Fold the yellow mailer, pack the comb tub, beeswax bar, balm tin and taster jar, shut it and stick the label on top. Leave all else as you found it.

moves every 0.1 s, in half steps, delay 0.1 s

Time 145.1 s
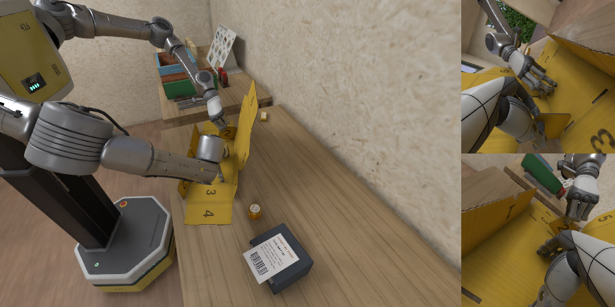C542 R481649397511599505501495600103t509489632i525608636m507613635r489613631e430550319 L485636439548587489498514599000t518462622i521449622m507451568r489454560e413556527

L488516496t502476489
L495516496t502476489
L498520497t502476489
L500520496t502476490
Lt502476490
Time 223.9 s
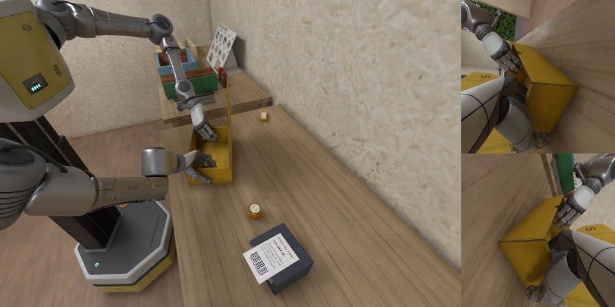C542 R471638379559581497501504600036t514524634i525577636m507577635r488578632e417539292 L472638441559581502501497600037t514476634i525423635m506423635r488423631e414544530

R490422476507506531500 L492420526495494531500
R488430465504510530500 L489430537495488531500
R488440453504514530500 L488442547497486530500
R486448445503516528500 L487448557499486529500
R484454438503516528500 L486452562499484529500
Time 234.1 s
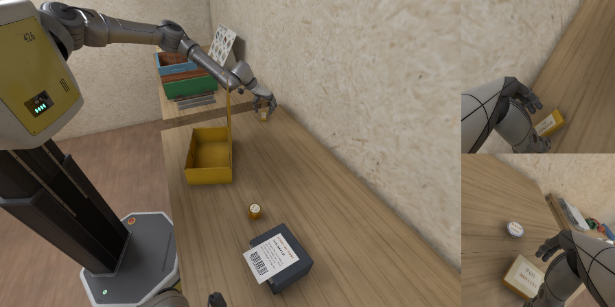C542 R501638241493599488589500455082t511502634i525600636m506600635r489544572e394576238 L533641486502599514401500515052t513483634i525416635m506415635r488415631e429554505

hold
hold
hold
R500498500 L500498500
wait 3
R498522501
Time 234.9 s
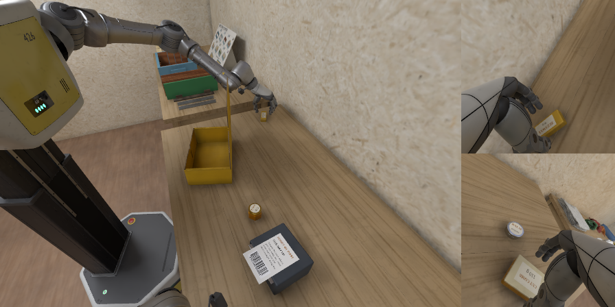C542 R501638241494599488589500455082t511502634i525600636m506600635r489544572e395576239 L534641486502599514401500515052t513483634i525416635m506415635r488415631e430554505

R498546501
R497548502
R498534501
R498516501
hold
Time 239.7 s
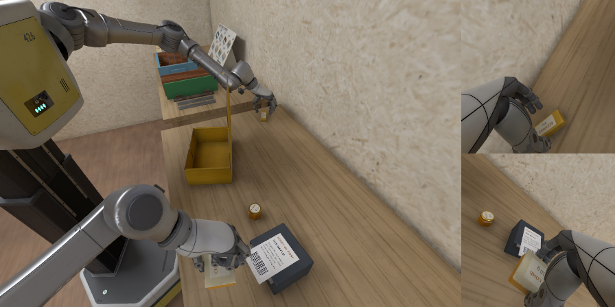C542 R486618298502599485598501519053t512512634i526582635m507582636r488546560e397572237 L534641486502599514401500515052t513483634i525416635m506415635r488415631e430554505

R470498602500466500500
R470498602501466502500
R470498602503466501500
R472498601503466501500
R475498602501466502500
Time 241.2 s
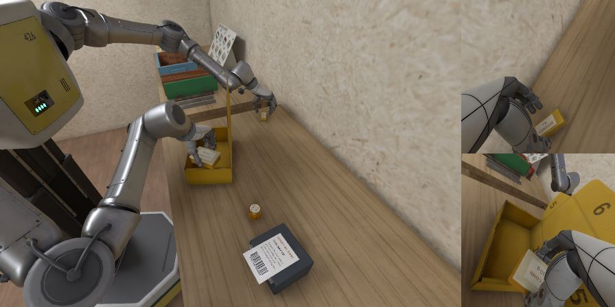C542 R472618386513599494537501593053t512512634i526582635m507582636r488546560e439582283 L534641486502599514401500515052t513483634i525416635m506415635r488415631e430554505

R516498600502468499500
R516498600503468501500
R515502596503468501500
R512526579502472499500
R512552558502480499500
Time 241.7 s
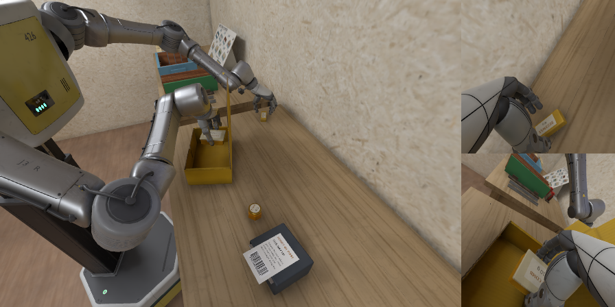C542 R476619411513599498509501600053t512512634i526582635m507582636r488546560e449577302 L534641486502599514401500515052t513483634i525416635m506415635r488415631e430554505

R508578528
R504592507502498499500
R502586496
R503570493
R500552496
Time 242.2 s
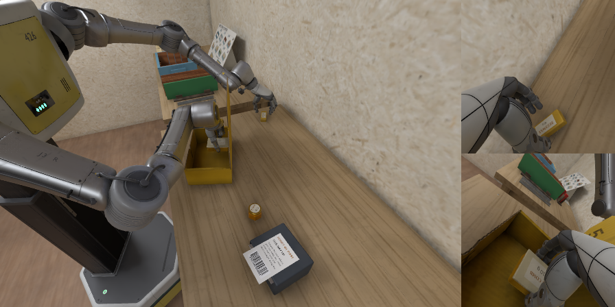C542 R478639420514599499499501600053t512512634i526582635m507582636r488546560e446583312 L534641486502599514401500515052t513483634i525416635m506415635r488415631e430554505

R500532496
R498514497
R498502497
hold
hold
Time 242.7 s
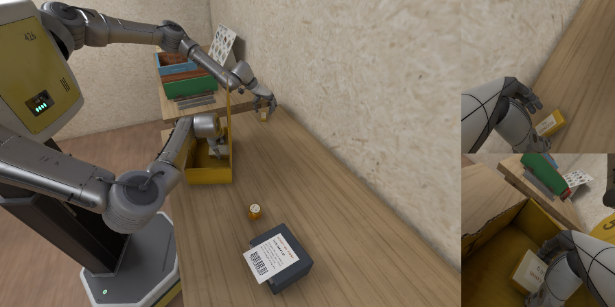C542 R478647420514599500500500600053t512512634i526582635m507581635r488546560e444587313 L534641486502599514401500515052t513483634i525416635m506415635r488415631e430554505

R498502497t501510500i499495500m500495499 L498516501
Rt500503500i500499500m500498500 L498532504
Rt500499500i500501500m500501500 L497534502
L498524501
Ri500501500m500501500 L497512499
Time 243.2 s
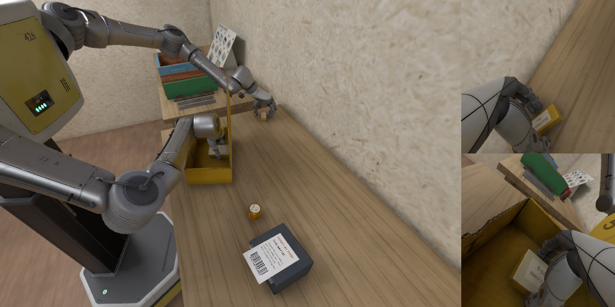C542 R478648420514599500500500600056t512510634i526583636m507583636r488546560e443587313 L534648487502599514401500515052t513483634i525416635m506415635r488415631e430559502

Rt500499500i500501500m500501500
Rt500497500i500503500m500503500
Rt499494500i500509500m500508500r500499503 Lt501496500i500502500m500502500r500502500
Rt499493500i500514500m500512500r500499506 Lt501493500i500505500m500505500r500505500
Rt499496500i500514499m500509500 Lm500505500
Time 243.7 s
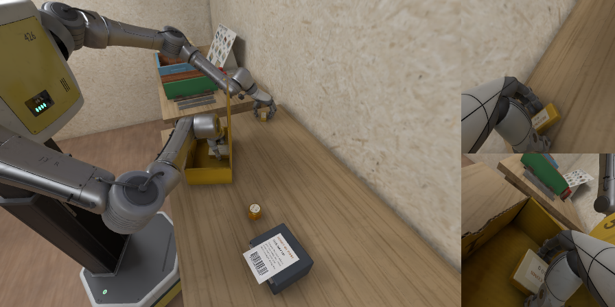C542 R478648419514599499500501600067t511506634i526589636m507589636r489546562e443587313 L534648487502599514401500515049t513481634i524416635m506416635r488416631e430559502

Rt500500499i500510499r501499506 Lt501495500i500505500m500505500r500505500
Rt500502500i500501500r501499505 Lt501496500i500505500m500505500r500505500
Rt500503500i500496501r500499504 Lt501496500i500505500m500505500r500505500
Rr500499502 Lt501496500i500505500m500505500r500505500
Ri500497500 Lt501496500i500506500m500505500r500505500
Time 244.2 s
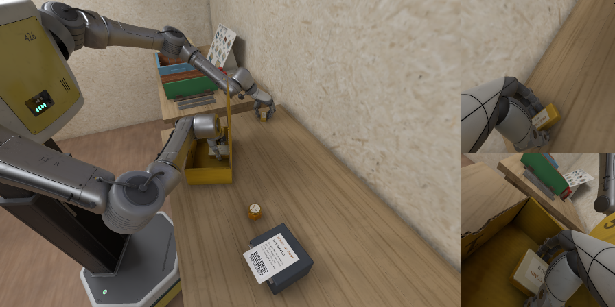C542 R478648419514599499500501600075t511505634i526597636m507596636r489544570e443587313 L534648487502599513401500515034t515473634i524422636m506425635r488425631e430559502

Lt501496500i500506500m500505500r500505500
Lt500501500i500506500m500501500r500505500
Lt500501500i500506500r501500500
Li500507500r500499500
Li500508500
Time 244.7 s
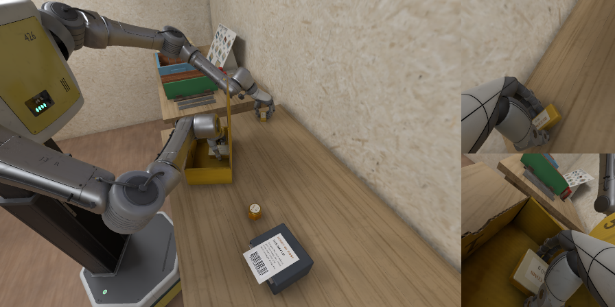C542 R478648419514599499500501600073t511506634i526595635m507596636r489543571e443587313 L534648487502599513401500515029t515473635i524428636m506428636r489429631e430559502

Lt501495499i500504499m500502500r500501500
Lt501490498i500504498m500503499
Lt501485497i499506497m500504499r500502499
Lt501487497i499507498m500503499
Lt501487497i499509498
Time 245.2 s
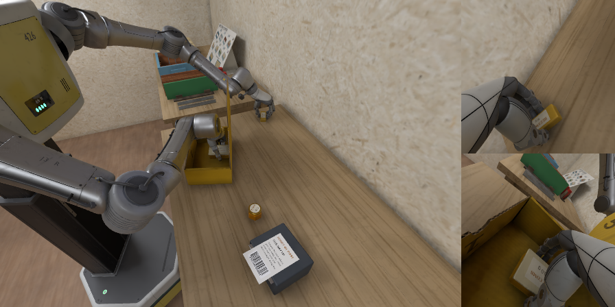C542 R478648419514599499500501600073t511506634i526595635m507596636r489543571e443587313 L534648487502599513401500515026t515471634i525429636m506429635r489429631e430559502

Lt501487497m500504499
Lt501488497
R499492498 Lt501488497
R496456498 Lt501487497
R495420499 Lt501487497r500501500
R493402497 Lt501487497
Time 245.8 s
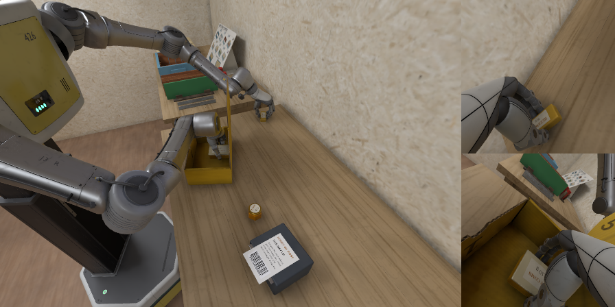C542 R478644419514599499500501600073t511506634i526595635m507596636r489543571e444586312 L534648487502599513401500515026t515471634i525430636m506429635r488429631e430559502

R490402492 Lt501487497
R489410474500502500500 Lt501487497
R486422453500504500500 Lt501487497
R483444429500508500500 Lt501487497
R480468412500510500500 Lt501487497
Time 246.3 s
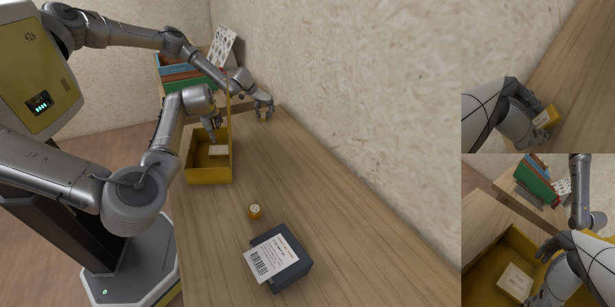C542 R476620414515599500501500600073t511506634i526595635m507596636r489543571e450576304 L534648487502599513401500515026t515471634i525430636m506429635r488429631e430559502

R480486405500510500500 Lt501487497
R481492402500510500500 Lt501487497
R478496401498512501500 Lt501487497
R478496401498512501500 Lt501487497
R479496403499510498500 Lt501487497
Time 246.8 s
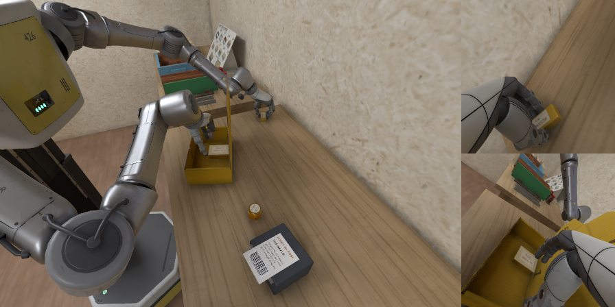C542 R471614389516599499511500599073t511506634i526595635m507596636r489543571e442576280 L534648487502599513401500515026t515471634i525430636m506429635r489429631e430559502

R479496403499510498500 Lt501487497
R478496401498510501500 Lt500487497
R481496402498510501500 Lt500488497
R481496402499512498500 Lt500487497
R482496411499510498500 Lt500487497
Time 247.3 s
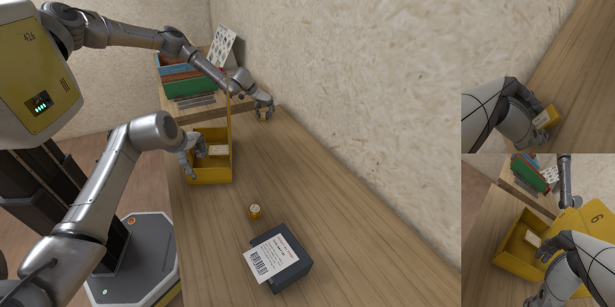C542 R466613363516599497521500598073t511506634i526595635m507596636r489543571e427572256 L534648487502599514401500515026t515471634i525430636m506429635r489429631e430559502

R486498445498506501500 Lt500487497
R494500483 Lt500487497
Lt500487497
Lt500487497
Lt500487497
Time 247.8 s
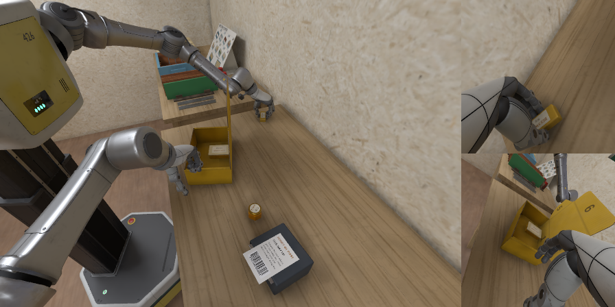C542 R463613351516599496526500597073t511506634i526595635m507596636r489543571e418567247 L534648487502599514401500515025t515472634i525430636m506430635r489429631e430559502

Lt500487497i499507498
R499498498 L498482501t500487497
L498452501t500487497e504464511
R497498499 L499420498t500487497e501446521
L496402498t500487497e500436523
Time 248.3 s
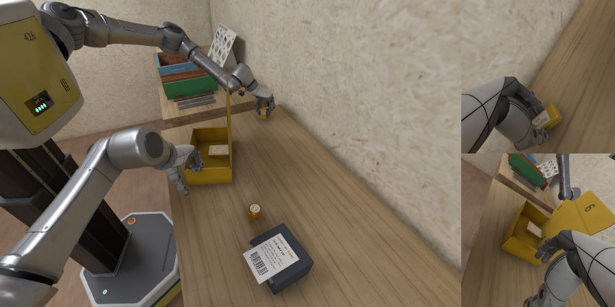C542 R464613350516599495526500597073t511506634i526595635m507596636r489543571e418567246 L534642487502599514401500515026t515472634i525430636m506430635r489429631e430556504

L486396497500502500500t500487497e493432527
L472400496500506500500t500487497
L446426492498514501500t500487497
L416462488499524503500t500487497
L396488486499530503500t500487497
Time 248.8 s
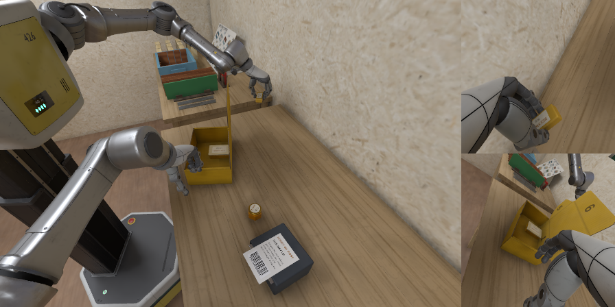C542 R463613350516599495526500597073t511506634i526595635m507596636r489543571e418567246 L526619486504599514403501522026t515472634i525430636m506430635r489429631e423538514

L390498484498532501500t500487497
L390498484498532501500t500487497
L390500484498532501500t500487497e440464532
L390500484499532503500t500487497e441460526
L390500484499530503500t500487497e444464520
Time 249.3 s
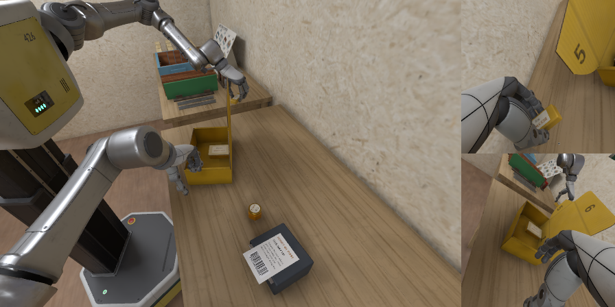C542 R463613351516599495526500597073t511506634i526595635m507596636r489543571e418567246 L497618482508599513413501550026t515472634i525430636m506430635r489429631e404530525

L396500474498532501500t500487497e451466515
L403500455498534501500t500487497
L425500433499534503500t500487497
L454502411499534503500t500487497
L475500396498534501500t500487497
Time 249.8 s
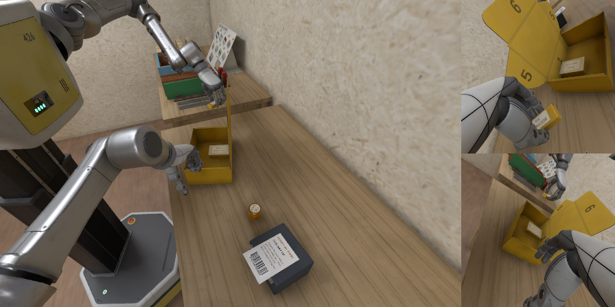C542 R463613351516599495526500597073t511506634i526595635m507596636r489543571e418567246 L474618470511599510432500573026t515472634i525430636m506430635r489429631e392522529

L481500390498532501500t500487497
L486498392500530500500t500487497
L494498392500530500500t500489498m500503499
L501498392500530500500t499490498i499506498
L509498394500530500500t500490498e591510453
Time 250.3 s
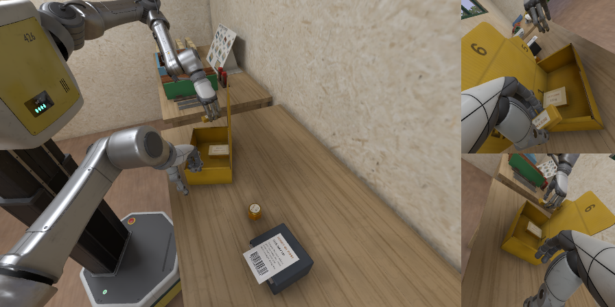C542 R463613351516599495526500597073t511506634i526595635m507596636r489543571e418567247 L471619441513599506457500590026t515472635i525430636m506430635r489429631e406529524

L512500395498532501500t500488497i499507498e594506443
L513498394498532501500t500487497e591506438
L512498395500530500500t500487497e591504429
L512498395500530500500t500487497
L510512403500528500500t500487497
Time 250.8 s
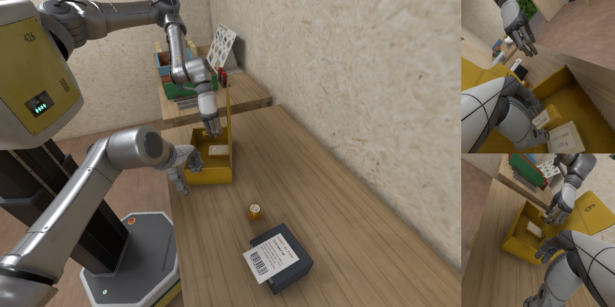C542 R464613350516599495526500597073t511506634i526595635m507596636r489543571e418567247 L475619412514599502485500599026t515472635i524430636m506430635r488429631e430531509

L510538419499522498500t500487497
L508566446499514498500t500487497
L504588476t500487497
L501594497498502501500t500487497
L499582505t499487497
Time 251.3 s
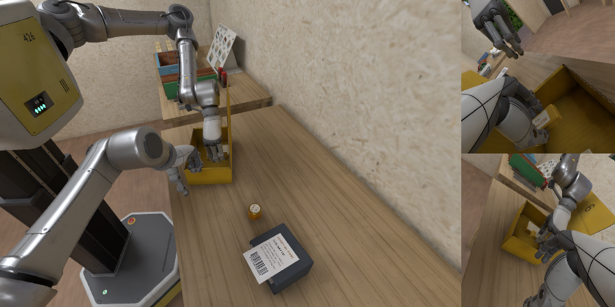C542 R464613350516599495526500597073t511506634i526595635m507596636r489543571e418567246 L478635396513599501500499600026t515472635i524430636m506430635r488429631e444540493

L498562504499500498500t499487497
L498542501t499487497
L498522501t499487497
L498508501t499490498i500506499
Lt499490498
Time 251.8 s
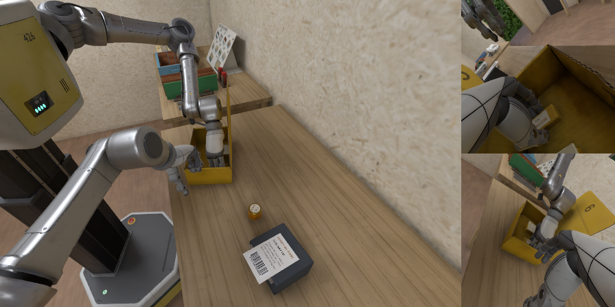C542 R463613350516599495526500597073t511506634i526595635m507596636r489543571e418567246 L478648396514599500500500600026t515472635i524430636m506430635r488429631e444551490

Lt499488497i500506498
Lt499487497i499507498
L498498501t499486496r501501500
Lt499487496
Lt499487497
Lt499487497m500504498
Lt499492498i500505499m500502499
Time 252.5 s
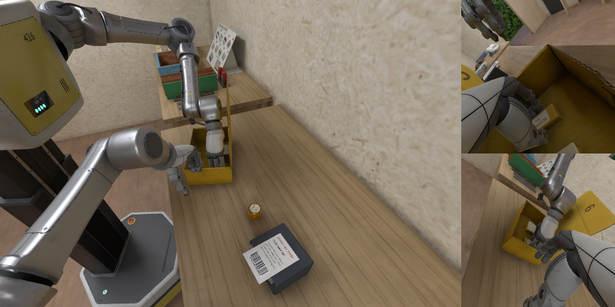C542 R463613350516599495526500597073t511506634i526595635m507596636r489543571e418567246 L479648396514599500500500600026t515472634i525430636m506430635r489429631e444551490

Lt500499500i500501500m500501500r499500500
Lt500501500i500499500m500499500r500499500
Lm500499500
Li500498500m500499500r500498500
Lt500501500m500498500r500498500
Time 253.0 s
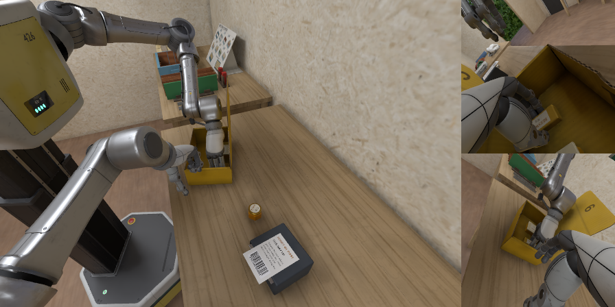C542 R463613350516599495526500597073t511506634i526595635m507596636r489543571e418567246 L478648396514599500500500600029t515474634i525429636m506428635r489428631e444551490

Lt499504500i500495500m500496500r500496500
Lt499507500i500489500m500492500r500492500
Lt499505500
Lt500502500i500496500
hold
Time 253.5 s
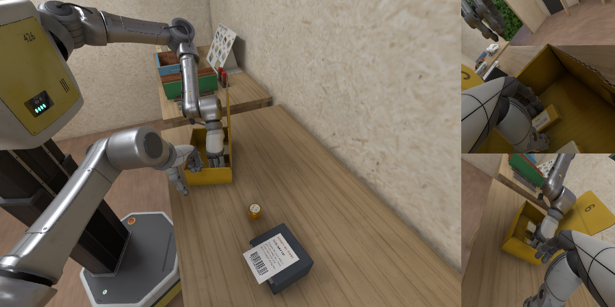C542 R463613350516599495526500597073t511506634i526595635m507596636r489543571e418567246 L479648396514599500500500600044t514480634i525418636m506420635r489420631e444551490

Lt500499500i500502500
R510502489502504499500 L497484499
R539514460503514501500 L496446500
R560522433502520503500 L492414502
R567522420502524503500 L490402503
R565514417504524502500 L489404513
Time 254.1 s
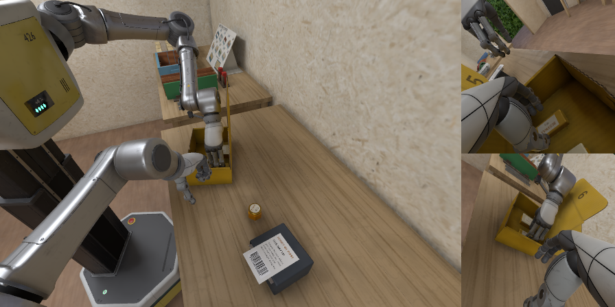C542 R471616342514599495534499594073t511506634i526595635m507596636r489543571e415565243 L478637397514599500500500600043t514479634i525420636m506420635r489419631e444544492

R561508415504524502500 L487412536500496500500
R555504413501524502500 L482430560500494500500
R554502412501524502500 L481454581500492500500
R554500412501524502500 L479474594500490500500
R556500411503526501500 L478488599500488500500
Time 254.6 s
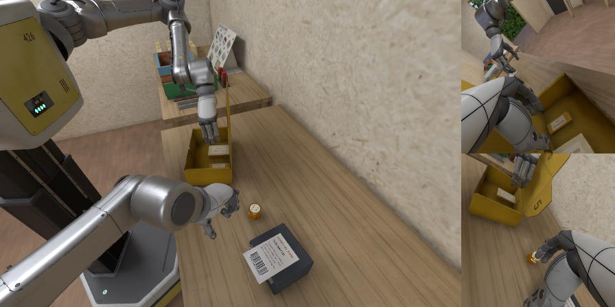C542 R488619319510599496555498584073t511506634i526595635m507596636r489543571e409558237 L475617408515599500496500600043t514479634i525420636m506420635r489419631e435527504

R556502411504526502500 L480494598500488500500
R555502409502524503500 L480494598502490499500
R555500409501524502500 L480494598502490499500e441452533
R553500410501524502500 L480494598502490499500e442452528
R553502410501524502500 L480492598500490500500e442460523
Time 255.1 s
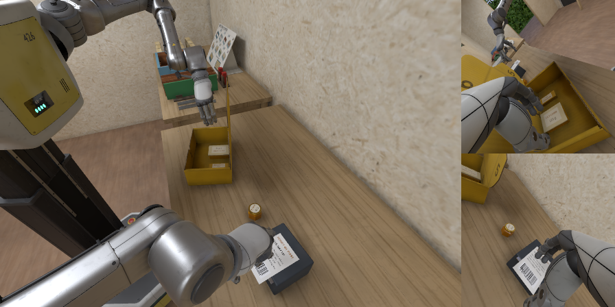C542 R505619291506600497574498567073t511506634i526595635m507596636r489543571e408553235 L469614438516599502485500599043t514479634i525420636m506420635r489419631e412514520

R553502410501524502500 L480492598501490502500e442462521
R556500411501524502500 L479492597503490501500e443468518
R556500411502524503500 L481492597502490499500e440476517
R554504412502524503500 L484494582502492499500e450484514
R553512413501526502500 L491496543
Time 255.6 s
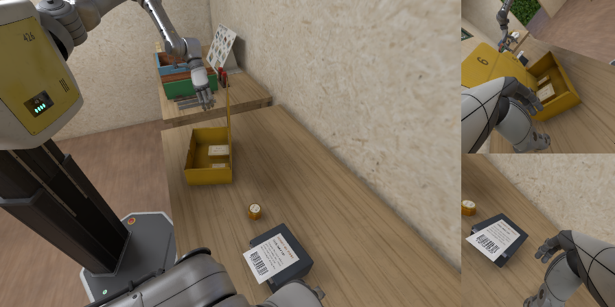C542 R519620269502600499586499551073t511506634i526595635m507596636r489543571e413552237 L464613463517598503476501597043t514479634i525420636m506420635r489419631e397507525

R549528419501524502500 L497498511501498502500
R539560437501516502500
R526580459498510501500
R509582480
R500564496
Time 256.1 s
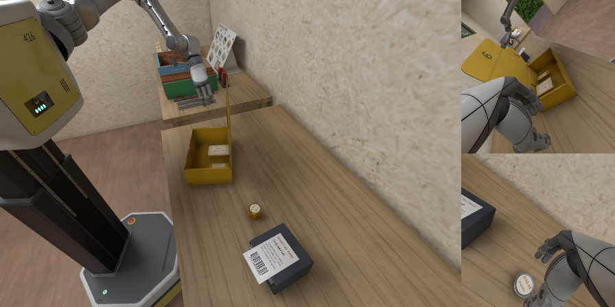C542 R532634249499600501594500534073t511506634i526595635m507596636r489543571e425561248 L464612468517599504474500597043t514479634i525420636m506420635r489419631e394506526

R497532502
hold
R498500504
hold
hold
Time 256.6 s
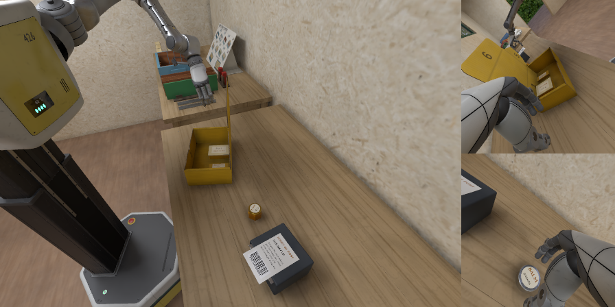C542 R531641249500600500594500534073t511506634i526595635m507596636r489543571e426564250 L464612468517599504474500597043t514479634i525420636m506420635r489419631e394506526

hold
L498500501
R496496500
hold
hold
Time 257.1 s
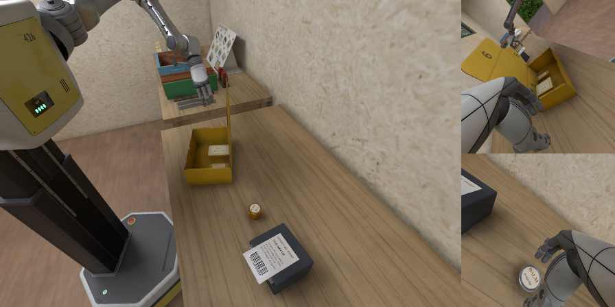C542 R531641249500600500594500534073t511506634i526595635m507596636r489543571e426564250 L464612468517599504474500597043t514479634i525420636m506420635r489419631e394506526

R498516504
R499534505
R499534505
R499524505501500497500
hold
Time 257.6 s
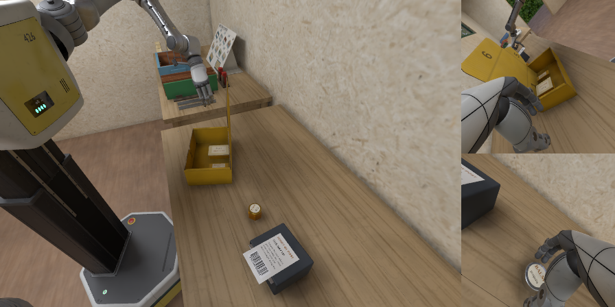C542 R532647250500600500594500534073t511506634i526595635m507596636r489543571e427567253 L464612468517599504474500597043t514479634i525420636m506420635r489419631e394506526

R497502502 L496498500
hold
Rt500501500i500498500m500498500
Rt501504500i500495500m500495500
Ri500495500
R497496499t501504500i500495500m500495500
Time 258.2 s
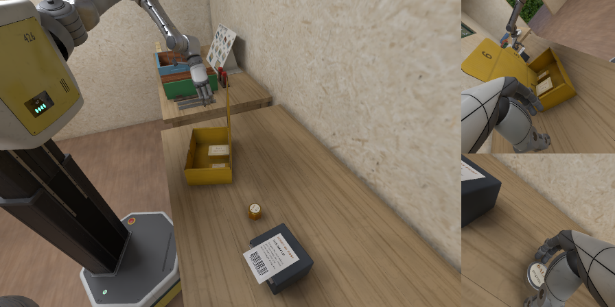C542 R532648250501600500594499534069t512508634i526593635m507593636r489543571e427568254 L464612468517599504474500597043t514479634i525420636m506420635r489419631e394506526

Rt501504500i500495500m500495500
Rt501504500i500495500m500495500
Rt501504500i500495500m500495500
Rt501504500i500495500m500494500
Rt501504500i500495500m500494500
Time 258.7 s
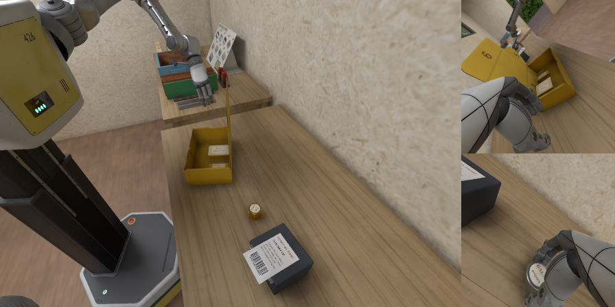C542 R532648250501600500594499534055t513514634i526585635m507586636r489543571e427568254 L464612468517599504474500597043t514479634i525420636m506420635r489419631e394506526

Rt501504500i500495500m500494500
Rt500499500i500495500m500499500
Ri500495500
Rt500503500i500499500m500498499
Rt501509500i500499500m500495499r500500499
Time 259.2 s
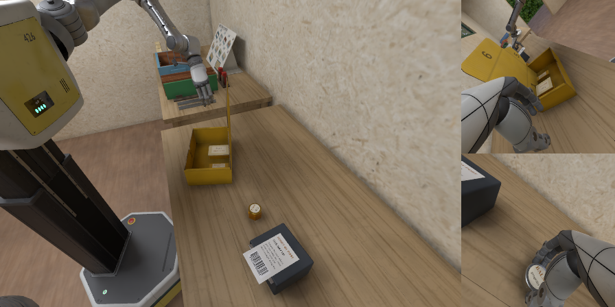C542 R532648250501600500594499534048t513515634i526578636m507581636r489543571e427568254 L464612468517599504474500597043t514479634i525420636m506420635r489419631e394506526

Rt501514498i499497499m500494498r500500497
Rt501513498i499495499m500494498r500500497
Rt501513498i499494499m500492498r500500497
Rt501512499r500500497
Rt501512499r500500497
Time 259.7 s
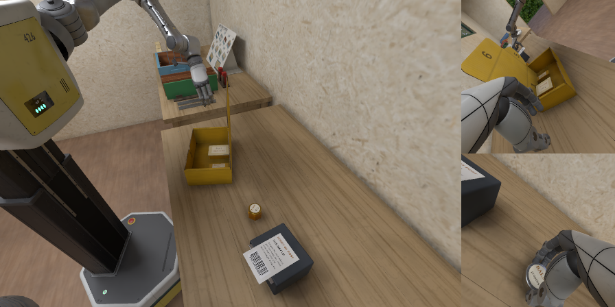C542 R532648250501600500594499534045t513517634i526578635m507580635r489543568e427568254 L464612468517599504474500597043t514479634i525420636m506420635r489419631e394506526

Rt501513499r500501497
Rt501513498r500501497
Rt501513498r500501497
Rt501513498
R498480501t501513498r500501498
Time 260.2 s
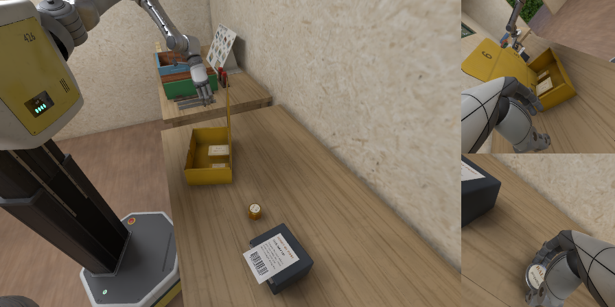C542 R532648250501600500594499534045t513517634i525577635m507579635r489545562e427568254 L464612468517599504474500597043t514479634i525420636m506420635r489419631e394506526

R498450501t501513498e496470481
R496422500t501513498r500502499
R496402500t501513498
R492396510500498500500t501513499
R484400524501494502500t501513499
